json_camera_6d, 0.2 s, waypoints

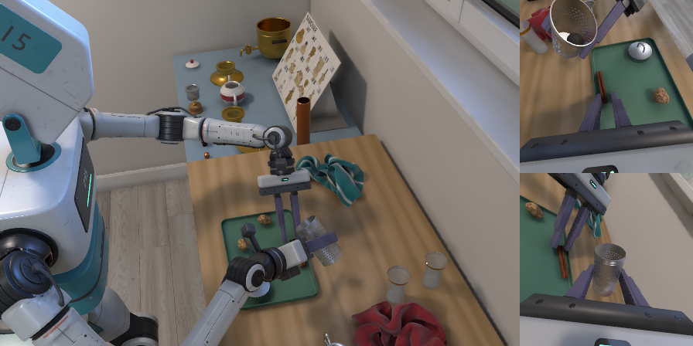R 144 162 1270, 67 -15 73, 64 -39 -67, 57. L 80 165 1394, 13 99 7, -99 14 -9, 23. Base. Camera 1053, -4 -77 -64
{"right": {"position": [0.144, 0.162, 1.270], "rotation": [-0.387, -0.907, 0.164, 0.635, -0.391, -0.666], "gripper": 0.057}, "left": {"position": [0.080, 0.165, 1.394], "rotation": [0.103, 0.057, -0.993, -0.986, 0.137, -0.094], "gripper": 0.023}, "base": [0.000, 0.000, 0.000]}

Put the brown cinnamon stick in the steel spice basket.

{"right": {"position": [0.144, 0.162, 1.270], "rotation": [-0.388, -0.907, 0.163, 0.635, -0.391, -0.666], "gripper": 0.049}, "left": {"position": [0.080, 0.170, 1.398], "rotation": [0.103, 0.057, -0.993, -0.986, 0.136, -0.094], "gripper": 0.010}, "base": [0.000, 0.000, 0.000]}
